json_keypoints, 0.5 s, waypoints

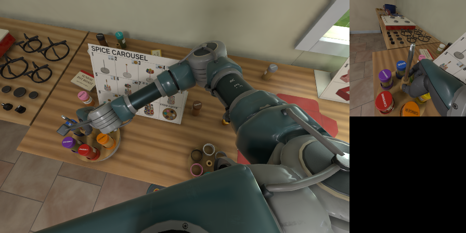R 408 246 150, -15 45 -88, 94 33 1, 9, tips 15 31 124, 15 65 125, 7 45 63, -10 43 56, -22 42 51. Base. Head -17 66. Camera 111 -19 733, 39 -12 -91, -30 -95 0
{"arm": {"points": [426.4, 192.0, 255.6, 394.8, 241.1, 149.8, 422.0, 250.6, 150.0], "thumb": [15.3, 31.3, 124.0], "index": [15.1, 65.1, 125.0], "middle": [6.9, 45.2, 62.8], "ring": [-9.9, 43.2, 55.7], "little": [-21.7, 41.7, 50.7]}, "base": [0.0, 0.0, 0.000], "head": [-0.302, 1.149]}

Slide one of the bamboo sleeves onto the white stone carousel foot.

{"arm": {"points": [425.6, 190.1, 253.6, 398.4, 240.7, 147.8, 417.3, 247.3, 148.0], "thumb": [16.2, 45.9, 119.9], "index": [17.2, 51.3, 120.4], "middle": [6.9, 44.5, 62.4], "ring": [-10.1, 43.4, 55.5], "little": [-21.4, 41.7, 50.7]}, "base": [0.0, -0.1, 0.000], "head": [-0.299, 1.149]}
